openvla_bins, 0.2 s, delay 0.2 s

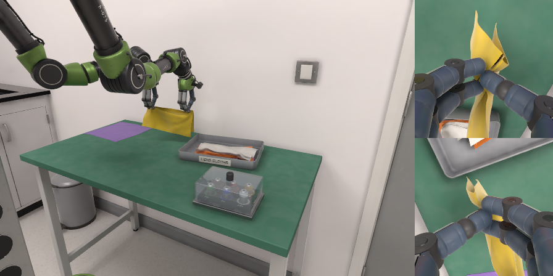R -88 -130 1200, 0 94 35, -55 29 -78, 0, tips 0 -1 141, 12 6 144, -12 2 143. L -261 -151 1257, 0 94 35, 33 -33 88, 0, tips 0 5 142, 12 -7 145, -12 -6 144. Base. Camera 469, 0 -94 -35

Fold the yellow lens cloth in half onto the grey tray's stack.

128 128 128 128 128 128 0 128 128 128 128 128 128 128 128 128 128 128 128 128 128 128 0 128 128 128 128 128 128 128 128 128 142 82 128
